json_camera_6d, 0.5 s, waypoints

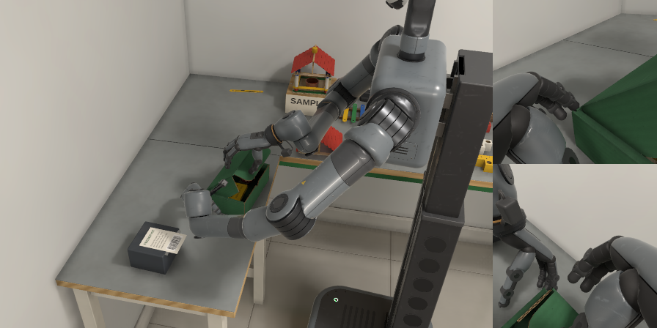R -19 7 1603, -29 74 61, -95 -31 -8, 55, tips 17 11 124, 27 83 125, 6 83 125, -16 83 121. L -125 120 1672, 36 41 84, 67 51 -54, 84, tips 17 4 124, 28 -96 125, 6 -97 125, -17 -97 121. Base. Camera 1152, -1 -80 -61
{"right": {"position": [-0.019, 0.007, 1.603], "rotation": [-0.127, 0.605, -0.786, -0.949, -0.305, -0.082], "gripper": 0.055, "thumb": [0.017, 0.011, 0.124], "index": [0.027, 0.083, 0.125], "middle": [0.006, 0.083, 0.125], "ring": [-0.016, 0.083, 0.121]}, "left": {"position": [-0.125, 0.120, 1.672], "rotation": [0.648, -0.755, 0.098, 0.673, 0.508, -0.538], "gripper": 0.084, "thumb": [0.017, 0.004, 0.124], "index": [0.028, -0.096, 0.125], "middle": [0.006, -0.097, 0.125], "ring": [-0.017, -0.097, 0.121]}, "base": [0.000, 0.000, 0.000]}

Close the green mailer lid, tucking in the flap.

{"right": {"position": [-0.019, 0.009, 1.618], "rotation": [-0.325, 0.576, -0.750, -0.906, -0.418, 0.072], "gripper": 0.054, "thumb": [0.017, 0.012, 0.124], "index": [0.026, 0.083, 0.125], "middle": [0.006, 0.082, 0.125], "ring": [-0.016, 0.082, 0.121]}, "left": {"position": [-0.107, 0.116, 1.675], "rotation": [0.681, -0.730, 0.063, 0.624, 0.533, -0.571], "gripper": 0.084, "thumb": [0.017, 0.004, 0.124], "index": [0.028, -0.097, 0.125], "middle": [0.006, -0.097, 0.125], "ring": [-0.017, -0.097, 0.121]}, "base": [0.000, 0.000, 0.000]}
